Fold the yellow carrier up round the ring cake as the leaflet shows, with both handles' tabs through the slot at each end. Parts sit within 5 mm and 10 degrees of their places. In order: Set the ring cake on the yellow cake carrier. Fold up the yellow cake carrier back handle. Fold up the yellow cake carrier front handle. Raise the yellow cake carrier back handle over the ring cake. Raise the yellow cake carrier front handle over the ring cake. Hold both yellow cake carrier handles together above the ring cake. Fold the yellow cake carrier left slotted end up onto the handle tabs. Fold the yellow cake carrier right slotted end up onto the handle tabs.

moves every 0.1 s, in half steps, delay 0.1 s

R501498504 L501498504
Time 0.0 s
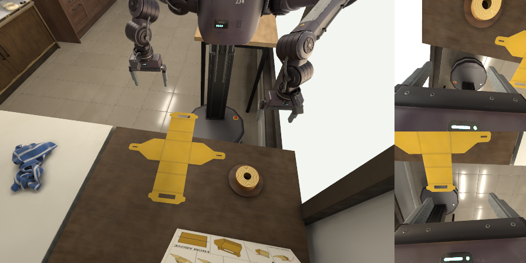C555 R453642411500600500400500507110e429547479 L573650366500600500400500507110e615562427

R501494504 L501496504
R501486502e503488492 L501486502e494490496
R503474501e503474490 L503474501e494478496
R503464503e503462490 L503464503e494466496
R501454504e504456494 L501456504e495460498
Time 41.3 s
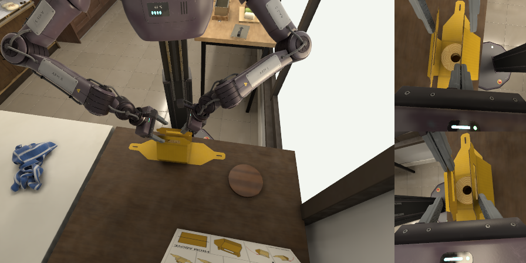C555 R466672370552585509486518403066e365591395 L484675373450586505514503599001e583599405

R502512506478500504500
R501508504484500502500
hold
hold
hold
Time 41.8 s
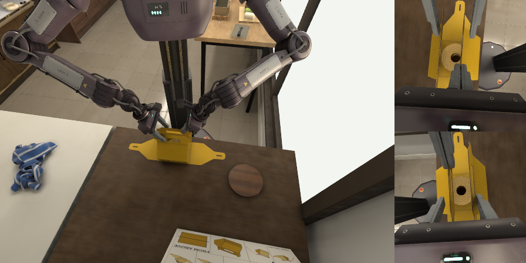C555 R466675371550587493486500401062e363591400 L484675373450586504514503599001e582599405

L501500502500498500525
hold
hold
hold
hold
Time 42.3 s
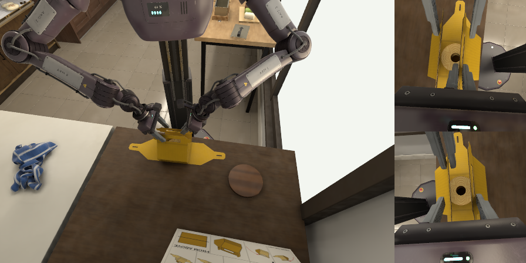C555 R466675371550587493486500401062e363591400 L484675373450586504514503599015e583599405

hold
L501494502
L507476502
L515454500
L525438499498498501500e525468499
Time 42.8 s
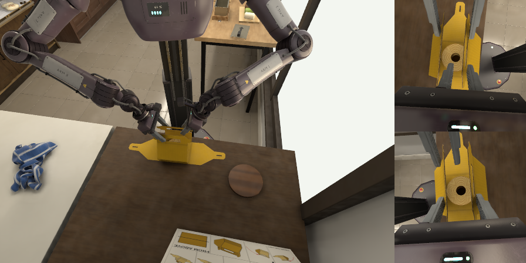C555 R466675371550587493486500401062e363591400 L485671373450586504514503599026e583598405

L530436499498492501497e533464507
L531466503499480503500
R501500502500500500490 L532502505500470504500
R501502502500500500490 L530520505498466505500
R501504502498500501490 L532524505496464506500
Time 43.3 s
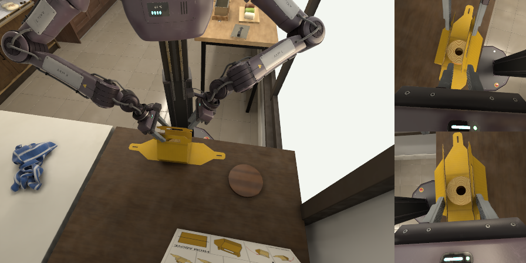C555 R466675371550587494486500401062e363591400 L493663372448585494496504600023e592591411

R501506502498500501490 L532524505496464506497
R501506502500500500490 L530524505498464505495
R501506502500500500490 L529526504498464505500
R499504503500500500490 L531528503498464505500
R499502503500500500490 L532528505498464505500
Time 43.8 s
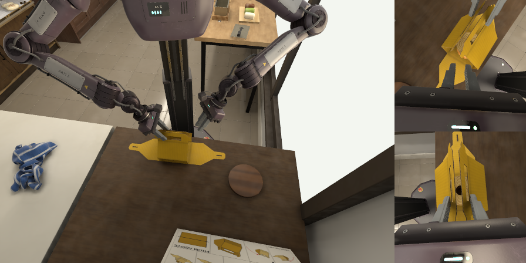C555 R466677371549587493486500401033e364592400 L502670373450582474462506592018e599588426

R501500502500500500490 L530528505496464506496
R501500502500500500490 L530532505496464506500
R501500502500500500490 L531534503497464503500
R500500500500500500490 L531536503497464503500
R500500500500500500494 L529540504496464506500
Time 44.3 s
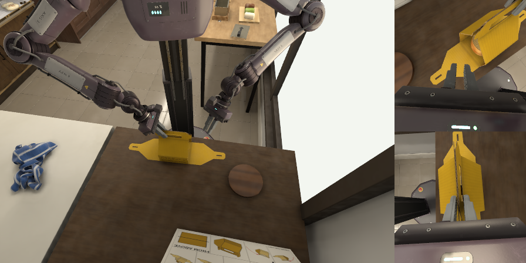C555 R466677371549587493486500401009e364592400 L510679374458579456432505573014e600587436

L529544504496464506500
R499498503500500500495 L529546502498464505500
L529548502498464505500
L527550502497464503500e475536508
L527552502497466503500
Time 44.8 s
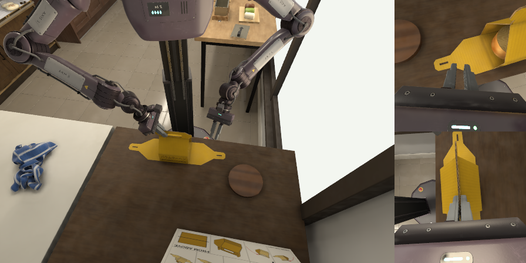C555 R466677371549587493486500401003e364592400 L519692374472576442411502546014e596594441

L526548501498468505500
L520538503497474503500
L512528504498482501500
L507514502498490501500
hold
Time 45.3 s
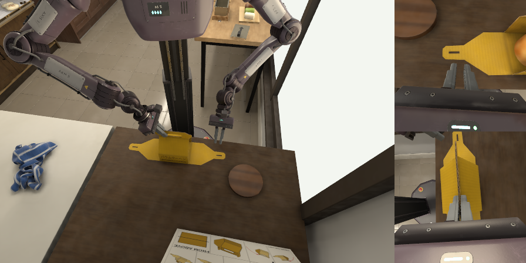C555 R466677371549587493486500401003e364592400 L524703374485575435403500523014e589603444

hold
L498498501500500500486
hold
hold
hold
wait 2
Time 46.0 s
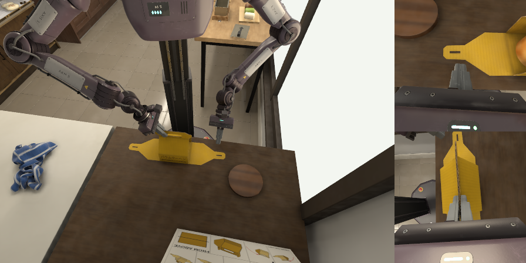C555 R466677371549587493486500401003e364592400 L524703374485574435403500522000e588604444

hold
hold
R496502501499500496500 L499508496
R490504502499500492500 L499518492
R486502503497500488500 L498520490
R484500504497500486500 L498518490
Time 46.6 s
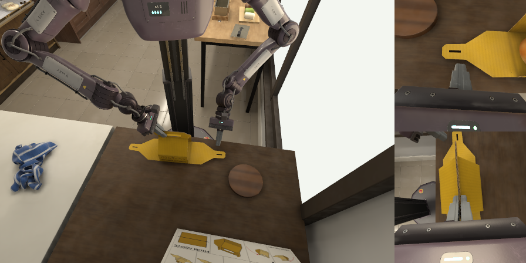C555 R465678371553585493486500401003e363591401 L524706373485574435403500522000e587605443

R486498503497500488500 L497510486
R488498503499502492500 L497504482
R493498503500502496500 L496500480
L498498479
R501500502501500502500 L497492488
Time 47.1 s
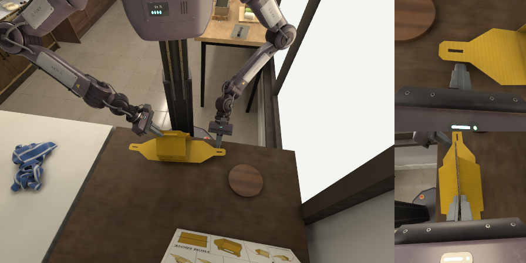C555 R462677371560579492486500401003e359587405 L523708368485574435403500522000e585607441

R503500501500500504500 L497484499
R506500500500500506500 L497480503
R509502501501500508500 L495482504500502500500
R511502500501498508500 L493482503
R513502499501498508500 L490480502500502500500
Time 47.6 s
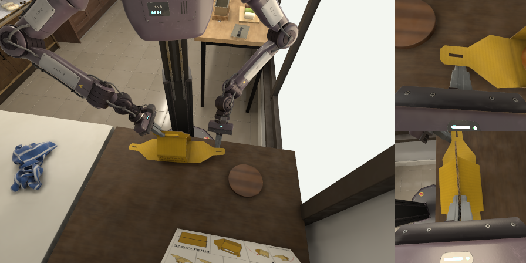C555 R464677371555583492486500401003e360589403 L522704367485574435403500523000e586606441

R513502499502500510500 L484476504
R511502500501500508500 L478470504500502500500
R507500502499498503500 L470462505500504500500
L462456506e502498493
L455458507500502500500
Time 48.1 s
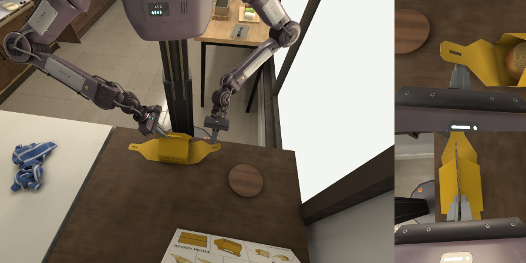C555 R466678370549587493486500401003e364592400 L516696368483575436403500525000e588605442

L451462506498504501500
L451470506
L454476508500502500500
L456482509
L461488509
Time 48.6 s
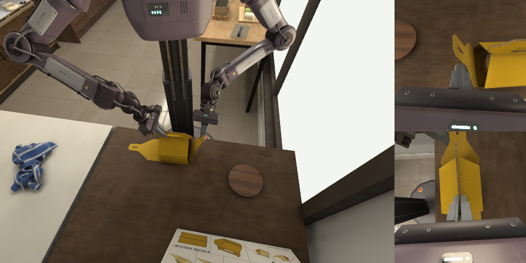C555 R466678371549587493486500401003e364592400 L503687369482574436404500528000e585608441

L476494505
hold
L501498502
hold
hold
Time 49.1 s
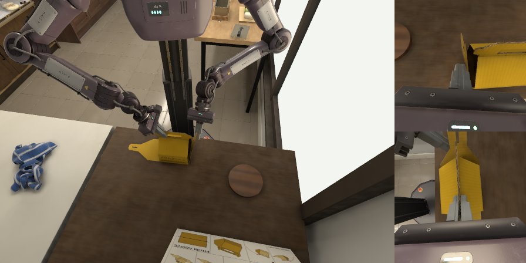C555 R466678371550587493486500401003e364592400 L499686370482574436404500528000e581610441

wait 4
R500500500 L499498503
R501502497500500500500 L495498504
R500502496 L489498504
R501500497 L489498504
L491498504
L491498504
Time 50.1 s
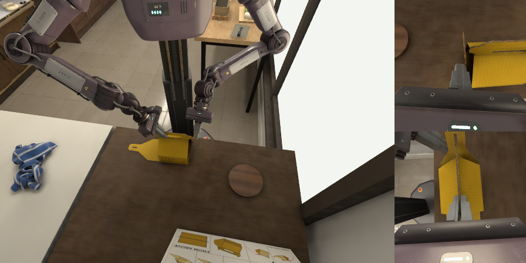C555 R466678370550587493486500401003e364592400 L497686370482574436404500528000e580611441

L489498504
L489498504
R501500502 L491498504
L490500502
L493500503
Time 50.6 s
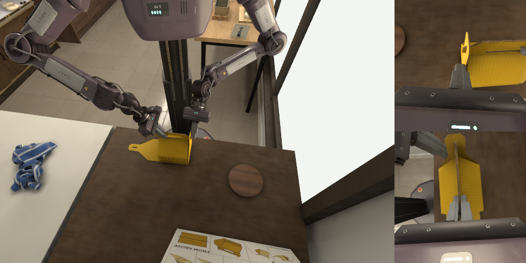C555 R466678370550587493486500401003e364592400 L494685371482574436404500528000e578613441

L497498503
hold
hold
L505490513
L511480522500500500510
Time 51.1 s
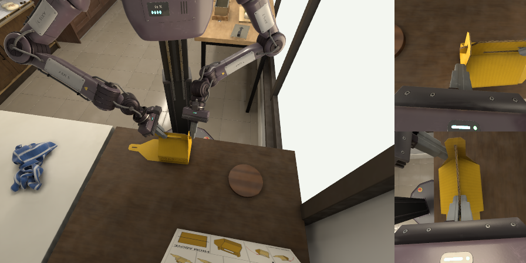C555 R466678370550587493486500401003e364592400 L494685371482574436404500527000e577614441

L509476522500494500508e508494503
R501500502500500500521 L501476519500490500515
L492478514500486500500
R501498502 L487480510500482500509
L487486505500486500500
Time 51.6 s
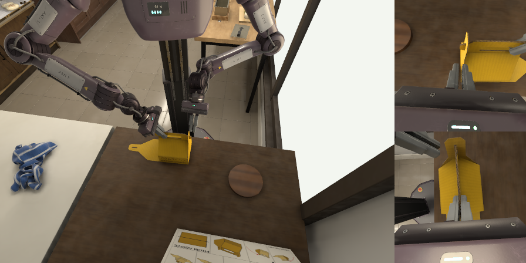C555 R466678370550587493486500401003e364592400 L494679376487575435402500519007e576614443

R498496501 L493492498
R480490504 L497498493498498501500
R462484508500502500500 L500498489498498501500
R453488516497512499500 L499498487
R450496522497524497497 L498498484
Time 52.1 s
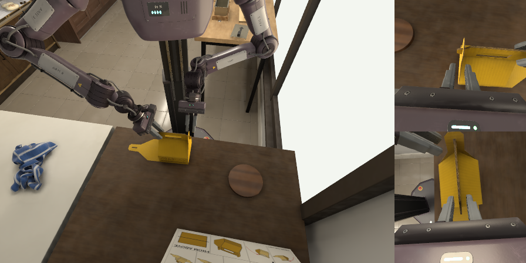C555 R460676370550586492484500401024e361588401 L492677374490574434401500514018e571617443

R458506523496530495500 L496500480
R468514521496532495500 L497500482
R473516519494534496500 L500498489
R474516521494534496497
R472518522496534495500 L503500501500500500500
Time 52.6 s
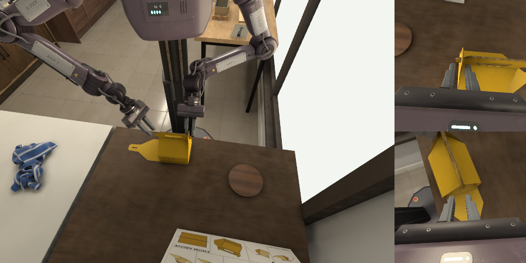C555 R449679376548584474456498410018e354580411 L491677369490574434401500514018e570618441

R471518520496534495500
R471520520494534496500
R471522518494536496496e504516516 L501498502
R472524517494536496500
R472528515494534496500
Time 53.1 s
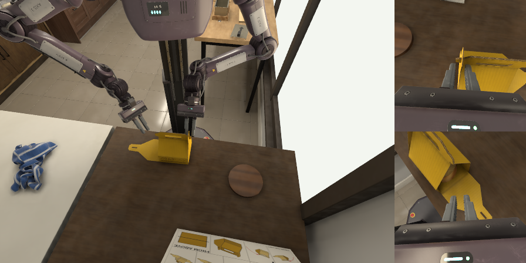C555 R441685381540581456429497430014e353581417 L491677370491574434401500514018e570618441

R474530515494534496500
R473532513496534495500
R473538513496534495500
R472540511494534496500
R474540510495532498500
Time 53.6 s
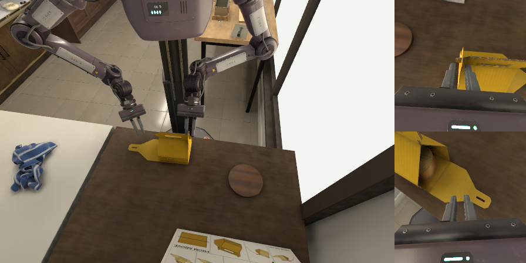C555 R433694384527577442410499457014e357590424 L491677370491574434401500514018e570618441

R476538510497530497500
R480530508497526497500
R486520508497518499500
R495510504
R499502503500502500500
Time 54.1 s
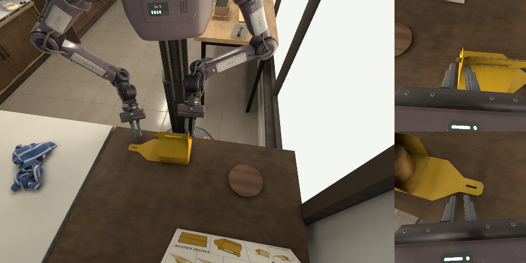C555 R427703386514574435402500479014e363599430 L491677370491574434401500514018e570618441

R500500500
hold
hold
L499500503
R501498504500500500487 L497500503500500500482
hold
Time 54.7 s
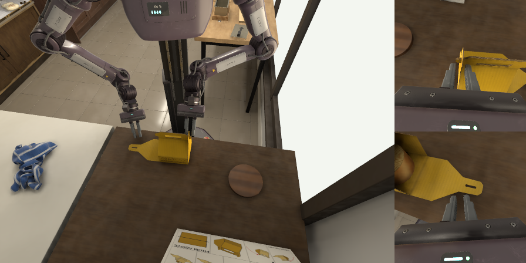C555 R427703386514574435402500479014e364599430 L491678369491574434401500514018e570618441

hold
hold
hold
hold
R502500499
R500508496 L507498502500500506500
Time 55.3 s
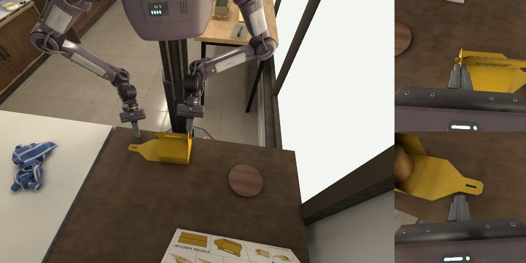C555 R427703386514575435402500479000e364599430 L491678370491574434401500514000e570618441

R499518492 L513500501500500511500
R498520490 L517500500501500513500
R498518490 L517500500501500514500
R499510486 L517500500501500513500
R499502481 L513500499502500510500
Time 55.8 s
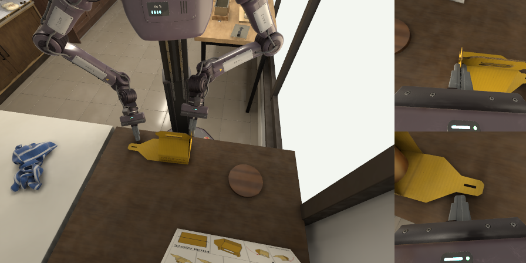C555 R426707384514574435402500479000e365601430 L494678369484574435401491514000e577614442

R496500480 L507500502500500506500
R497498482e498498484
R500492489 L499498503499500498500
R501486497 L494498502500500496500
R503482501 L493498503500500494500
